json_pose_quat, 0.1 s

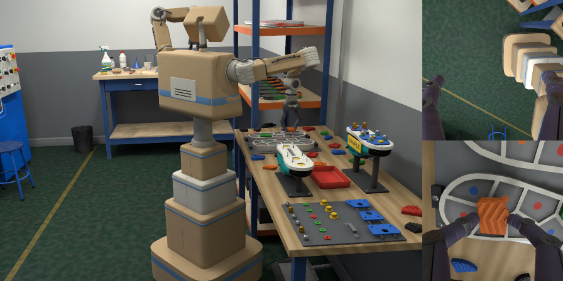R 374 -278 72, 1 0 -100, -87 48 0, 35, tips 0 -25 146, 0 26 147. L 286 373 385, 0 0 -100, 0 -100 0, 126, tips 0 75 146, 0 -74 147. Base. Camera -1323 -1494 649, 65 70 -30, 73 -68 -2
{"right": {"position": [0.374, -0.278, 0.072], "rotation": [0.003, -0.508, 0.861, -0.001], "gripper": 0.035, "thumb": [0.000, -0.025, 0.146], "index": [0.000, 0.026, 0.147]}, "left": {"position": [0.286, 0.373, 0.385], "rotation": [0.001, 1.000, 0.000, -0.001], "gripper": 0.126, "thumb": [0.000, 0.075, 0.146], "index": [0.000, -0.074, 0.147]}, "base": [0.000, 0.000, 0.000]}

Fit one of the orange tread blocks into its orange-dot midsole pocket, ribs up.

{"right": {"position": [0.331, -0.320, 0.071], "rotation": [-0.002, -0.485, 0.874, -0.001], "gripper": 0.020, "thumb": [0.000, -0.016, 0.144], "index": [0.000, 0.012, 0.143]}, "left": {"position": [0.286, 0.372, 0.385], "rotation": [0.000, 1.000, 0.000, -0.001]}}
